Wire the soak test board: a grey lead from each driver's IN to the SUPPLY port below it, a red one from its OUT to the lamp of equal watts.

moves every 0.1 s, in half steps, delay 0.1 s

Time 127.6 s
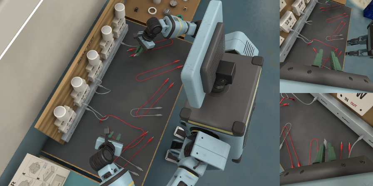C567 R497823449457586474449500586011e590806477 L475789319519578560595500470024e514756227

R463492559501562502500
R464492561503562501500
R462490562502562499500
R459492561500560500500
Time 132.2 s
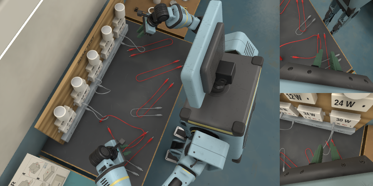C567 R501802468445584493488500599024e594801482 L490817304553582521537500407024e508760232

R573470472496434506500 L530570462498564507500e484508515
R573470474496434506500 L528568461498564507500
R573470474495434504500 L528568461498564507500
R572470476493436503500 L525566465500562506500
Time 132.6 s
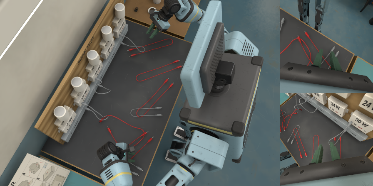C567 R517796462451581466442499582024e606798486 L497832295553585494489500401024e505763235

R569474478493442503500e528470513 L522562468502558506500
R552480484494456502500e527468513 L517546476501544504500
R535486491496470501500e517472511 L511528485501528502500
R517494495498484501500e509484507 L504514494501512502500
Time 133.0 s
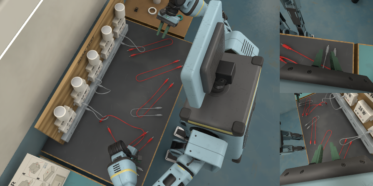C567 R531790457467578447415500552024e612792488 L502845288543586474449500414024e503766236

hold
L500500500
hold
L502504499
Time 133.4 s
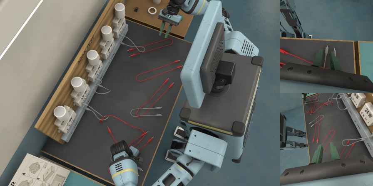C567 R533789456471577444411500546024e613790489 L502847288541587472444500417024e503767236

L502518495500496500500
L502534489499492498500
L504542488499492498500
L505542492500494500500
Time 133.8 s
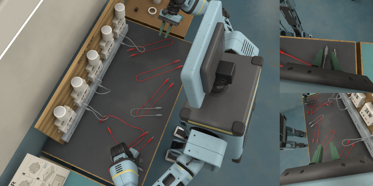C567 R533789456471577444411500546024e613790489 L503852286543586474448500415024e504768236

L505534496
L503526497
L502514499
hold
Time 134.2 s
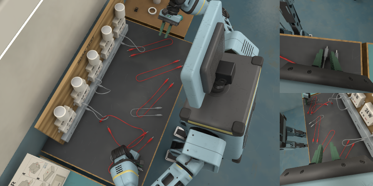C567 R533789456471577444411500546024e613790489 L504858285543586474449500414024e503771237

hold
L502504499500500500476
L502502499
hold
hold
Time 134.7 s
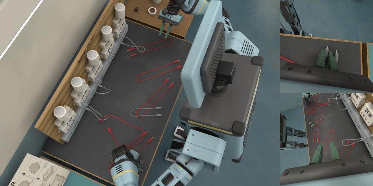C567 R533789456471577444411500546024e613790489 L504858285543586474449500414011e503771237

hold
L499486498
L499466498500498500500
L495434504500490500500e514472482
R500500500 L492412507500480500500e519464478
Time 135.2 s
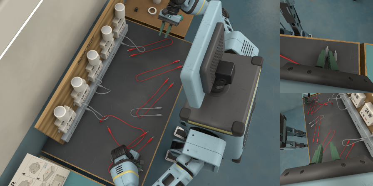C567 R533789456471577444411500546024e613790489 L504855285543587475450500414011e504769236

L485400512500466500500
L479396517501456497500
L474392521501450497500
L474394521499446498500
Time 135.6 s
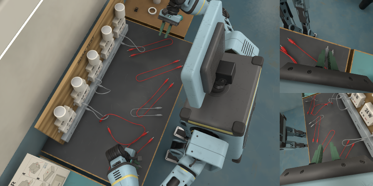C567 R533789456471577444411500546024e613790489 L500834288547587486471500404011e509763230

L477396528499446498500
L480400538501448497500
L487406554502448495500
L493412569502448495500
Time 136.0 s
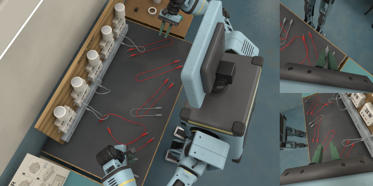C567 R533789456471577444411500546024e613790489 L495811294549587505511500401011e513759228

L494416579500450496500e480476514
L498418582502450495500
L498418582503450497500
L498418582503450497500
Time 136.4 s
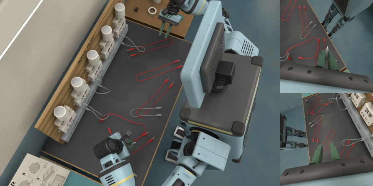C567 R533789456471577444411500546024e613790489 L494793310546585524548499412011e509754231

L498420582505450496500
L495420581505450496500
L495420581505450496500e477460528
L495420581503450497500e481452533
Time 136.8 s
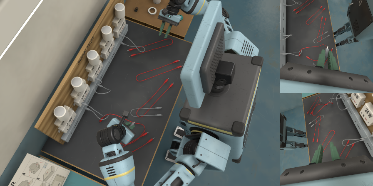C567 R533789456471577444411500546024e613790489 L493775329535584541577500436011e503748237

L494420579504450499500
L493426576506450498500
L490450564504452499500
L488486547502454499500
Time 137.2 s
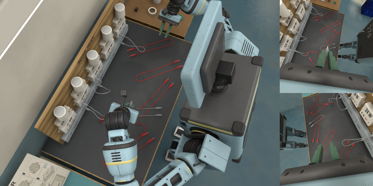C567 R533789456471577444411500546024e613790489 L491758346517583554595500469011e499738245

L483536524502458499500
L478576504500462500500e507516480
L475598490499464498500e510522477
L472600483497464499500
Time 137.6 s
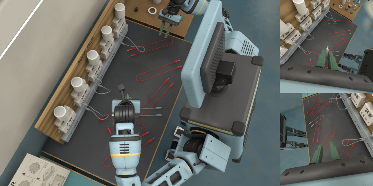C567 R533789456471577444411500546024e613790489 L488764353499583556600500501011e498736247

L461598477497464499500
L447590469497464499500
L435582461497462499500
L429576455497462499500
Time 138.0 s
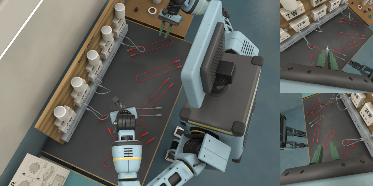C567 R533789456471577444411500546024e613790489 L479785348485583553596499528011e500744242

L425572452496462500500
L424572452497462499500e505518492
L424572452497462499500
L425572452497462499500
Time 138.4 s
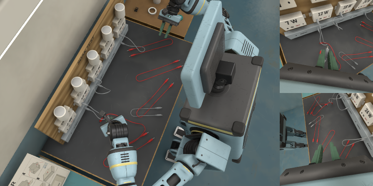C567 R533789456471577444411500546024e613790489 L463802337472585545584499554011e501750239

L425574452497462499500
L425572452497464499500
L425572456499464498500
L424572465499466498500
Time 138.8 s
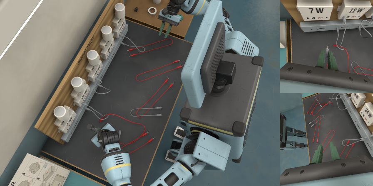C567 R533789456471577444411500546024e613790489 L447818327462586534566500575011e500754239

L423570485499472498500e467514541
L422568504499476498500e455514560
L424566521500480500500e454520569
L429560528500486500500
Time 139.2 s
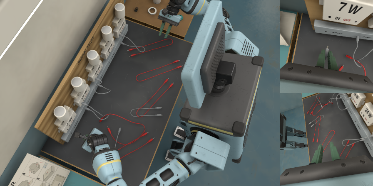C567 R533789456471577444411500546024e613790489 L430834323456587524547499588011e493758248

L445542524501490502500
L465528516501492502500
L484512508
L496502506500500500500
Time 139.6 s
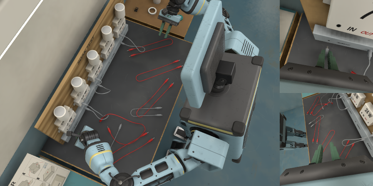C567 R533789456471577444411500546024e613790489 L419844327454586520539500592011e487763260

L501500502
hold
L498500501
L491500504
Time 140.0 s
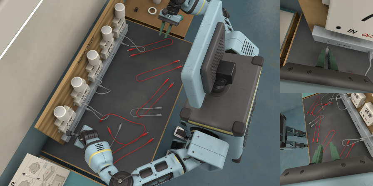C567 R533789456471577444411500546024e613790489 L418844327454586520539500592011e486764261

L486500508
L484500508
L484500508
L487500505
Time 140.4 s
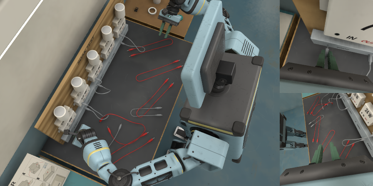C567 R533789456471577444411500546024e613790489 L415845329454587520539500592011e485764263

L491498504
hold
hold
hold
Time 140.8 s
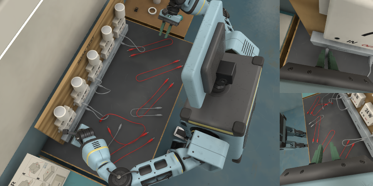C567 R533789456471577444411500546024e613790489 L414845329454587520539500592011e485764265

L486498508
L478498511501500504500
L478498511502500506500
L483496507
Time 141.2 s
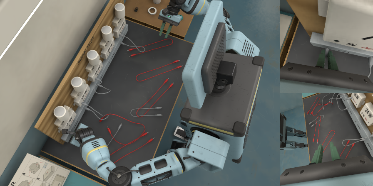C567 R534789456471577444411499546024e613790489 L413845330454587520539500592011e484765266

L498498501501500502500
L506498498500500500500
L507498497
hold
